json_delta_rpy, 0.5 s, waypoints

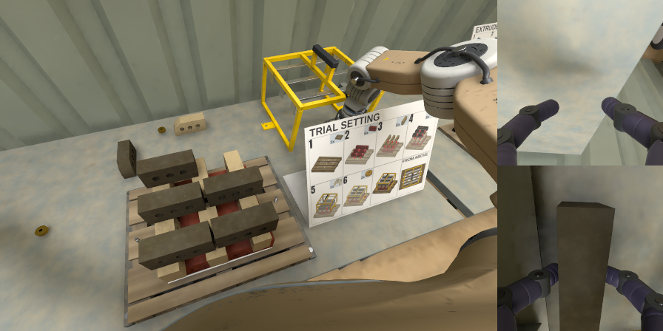R 486 -482 47, 7 -6 -100, 100 -3 7, 33, tips 0 -25 145, 0 25 146. L 477 641 92, 40 10 -91, -24 97 0, 41, tips 0 29 146, 0 -29 147. Base. Camera 89 -22 610, 57 -19 -80, -31 -95 0

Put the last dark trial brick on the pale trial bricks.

{"right": {"position": {"x": -3.2, "y": 0.1, "z": 20.7}, "rotation": {"roll": 0.0, "pitch": -0.1, "yaw": 0.0}, "grip": 0.14, "thumb": {"thumb_x": 0.0, "thumb_y": 29.6, "thumb_z": -12.8}, "index": {"index_x": 0.0, "index_y": -43.9, "index_z": -23.1}}, "left": {"position": {"x": 0.1, "y": -0.1, "z": -0.1}, "thumb": {"thumb_x": 0.0, "thumb_y": 0.0, "thumb_z": -0.2}, "index": {"index_x": 0.0, "index_y": -0.3, "index_z": 0.1}}, "base": {"forward": 0.0, "left": -0.1, "turn_left": 0.0}}
